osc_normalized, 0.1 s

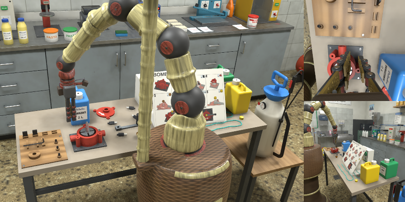R 459 395 131, 0 -1 -100, 99 12 0, 19. Base. Camera -930 528 1012, 81 -32 -50, -33 -94 6

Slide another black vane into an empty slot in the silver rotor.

[0.058, 0.140, -0.052, -0.001, 0.003, -0.017, 0.71, 0.000, 0.000, 0.000]
